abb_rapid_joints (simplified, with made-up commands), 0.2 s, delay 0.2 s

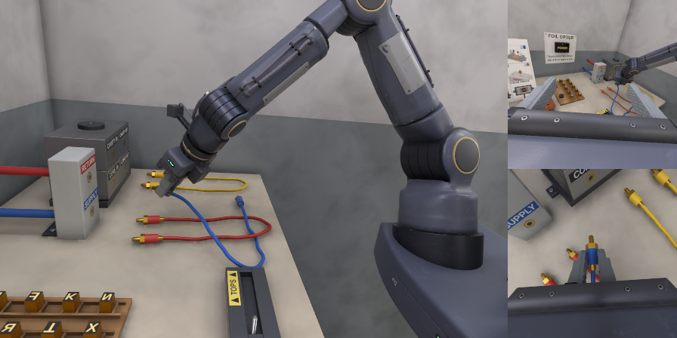R joints -11 39 -13 95 -68 34 88, 605 -277 71, 48 -34 -81, -58 -82 0, 16. L joints 37 -31 -2 141 80 68 62, 331 202 323, 80 -60 -7, -59 -80 9, 110. Torso joints 506. Base. Camera 528 353 348, -16 -93 -33, -99 13 10
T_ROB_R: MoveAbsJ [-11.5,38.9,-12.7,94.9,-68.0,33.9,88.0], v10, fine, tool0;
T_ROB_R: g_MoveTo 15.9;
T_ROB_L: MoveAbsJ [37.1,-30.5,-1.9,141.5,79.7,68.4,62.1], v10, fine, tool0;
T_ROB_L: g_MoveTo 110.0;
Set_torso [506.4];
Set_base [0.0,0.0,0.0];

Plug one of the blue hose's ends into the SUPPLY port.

T_ROB_R: MoveAbsJ [-6.0,40.4,-6.7,91.0,-67.3,26.6,71.0], v150, fine, tool0;
T_ROB_R: g_MoveTo 0.3;
Set_base [-0.2,-0.2,0.0];
